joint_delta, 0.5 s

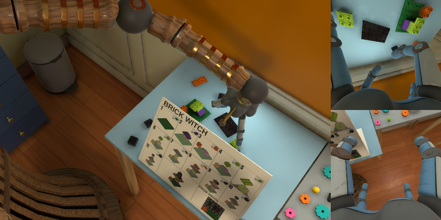R joints 26 16 0 122 19 -112 101, 645 -417 236, 49 9 -87, -36 -89 -29, 195, tips 0 -110 179, 109 0 179, 0 109 179, -109 0 179. L joints 8 77 -105 52 70 -85 41, 839 123 111, 6 39 -92, -99 15 0, 48, tips 0 34 163, 146 0 157, 0 -34 163, -146 0 157. Torso joints 425. Base. Camera 460 -470 1198, 10 50 -86, 97 -22 -2

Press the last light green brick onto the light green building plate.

R500501500501500499501500 L473437598431581604707499t500500500i499500501m500500500r500500500 T499 B500500500
